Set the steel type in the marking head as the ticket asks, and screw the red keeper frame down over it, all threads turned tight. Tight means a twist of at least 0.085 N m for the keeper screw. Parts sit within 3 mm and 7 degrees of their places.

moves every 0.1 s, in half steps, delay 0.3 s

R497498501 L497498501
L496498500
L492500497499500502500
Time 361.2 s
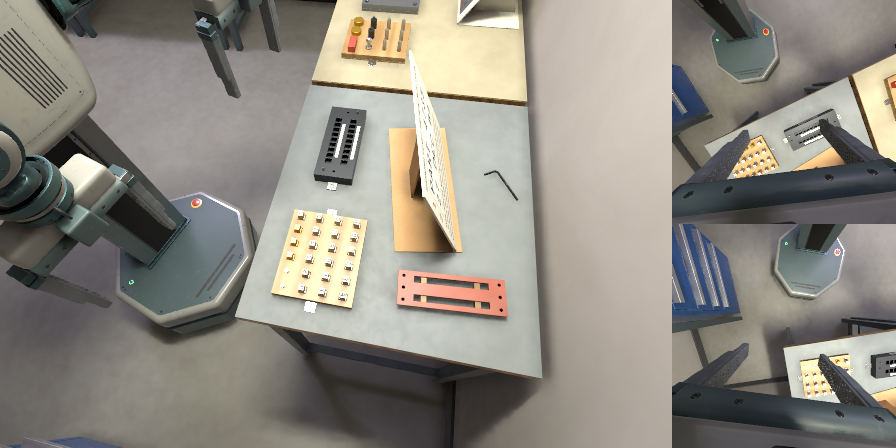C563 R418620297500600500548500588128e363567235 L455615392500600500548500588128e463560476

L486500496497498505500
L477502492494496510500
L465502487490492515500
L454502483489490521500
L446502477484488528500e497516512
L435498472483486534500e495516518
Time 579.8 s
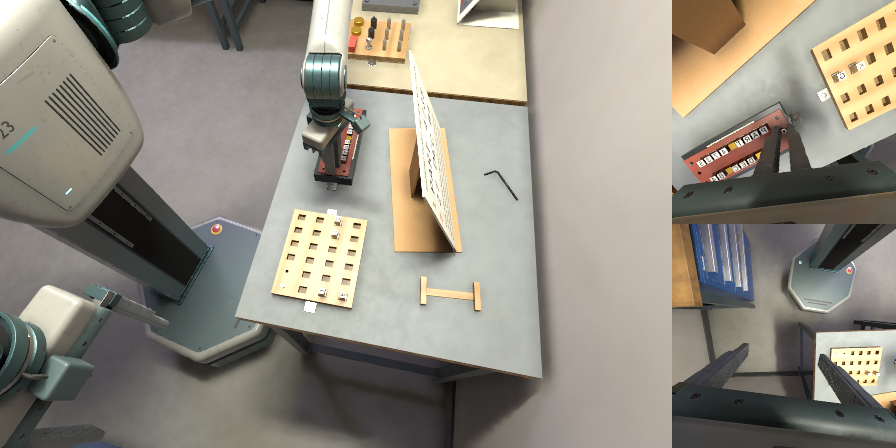C563 R426620258500600500537500593128e380570190 L488675377500600500457500410013e487593461

L498500499500344500500
L497498501500344500500e499510497
L497498501500346500500
L499498502500346500500
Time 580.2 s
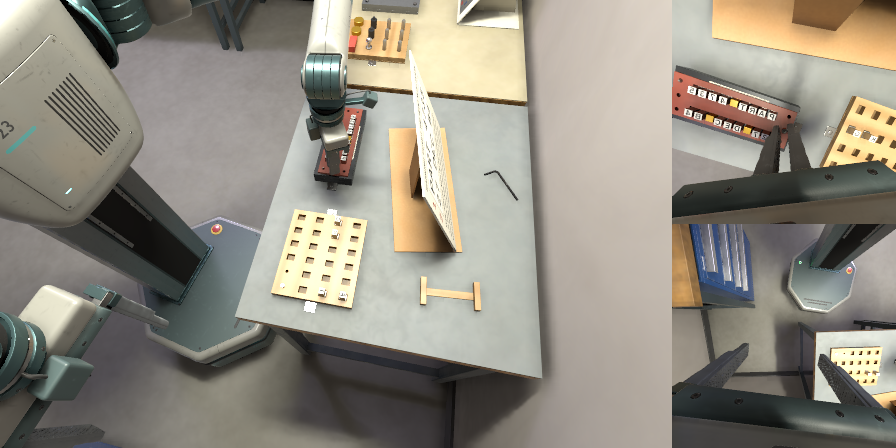C563 R426620258500600500537500593128e380570190 L488675377500600500538500407013e487596461

L499498502500346500500
L500498500500344500500
L497500501500344500500e499512497
L498498499500344500500
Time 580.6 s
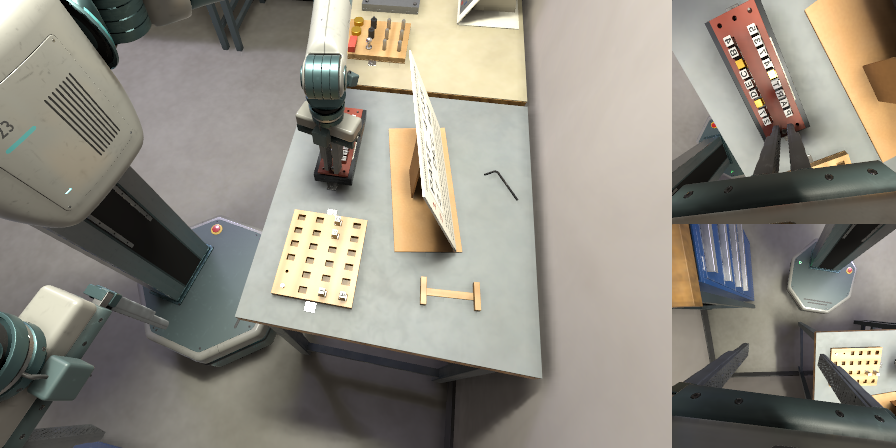C563 R426620258500600500537500593128e380570190 L488675377500600500594500466013e486598462

L497498501500346500500
L497498501500346500500
L499500502500346500500e498512499
L499500502500344500500
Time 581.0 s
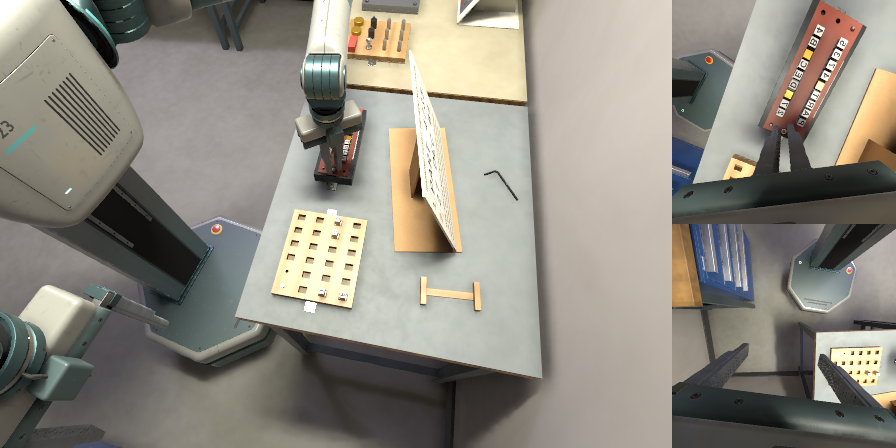C563 R426620258500600500537500593128e380570190 L488675377500600500588500547013e486600462

L500498500500344500500
L498498499500344500500
L498498499500346500500e499514497
L497498501500346500500
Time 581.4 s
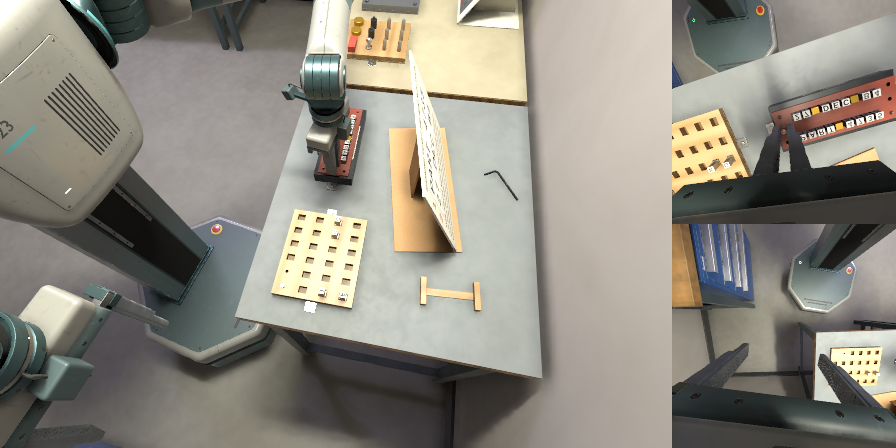C563 R426620258500600500537500593128e380570190 L488675377500600500525500597013e486602462

L499498502500346500500
L497498501498352499500
L497500501498390499500
hold
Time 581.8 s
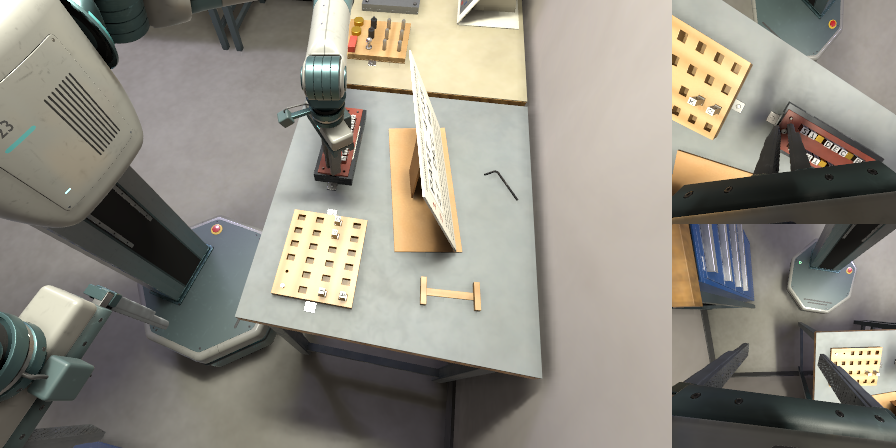C563 R426620258500600500537500593128e380570190 L488675377500600500445500583013e485604462

L499498502500472500500
L499498502500490500486
hold
hold
